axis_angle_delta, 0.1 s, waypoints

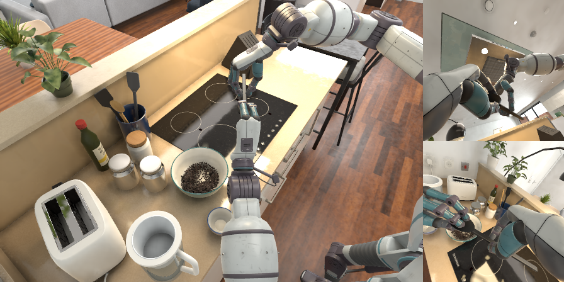R 653 -64 322, -10 15 -98, 84 55 0, 8, tips 21 44 152, 28 72 154, 5 71 154. L 592 27 330, 58 -81 -11, -7 8 -99, 8, tips 21 -42 152, 29 -71 153, 4 -70 154. Camera 328 578 861, 39 -54 -75, -81 -59 0

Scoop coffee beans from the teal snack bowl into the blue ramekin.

right position: 0.0 0.0 0.0; rotation: 0.38 0.87 0.30 0.8; gripper: 0.0; thumb: 0.4 3.0 -1.2; index: 0.1 -2.1 -0.8; middle: 0.1 -1.1 -0.5
left position: 0.0 0.0 0.0; rotation: 0.97 -0.22 0.02 0.7; gripper: 3.6; thumb: 0.0 1.5 0.1; index: 0.0 -1.6 0.1; middle: 0.1 -1.7 0.0
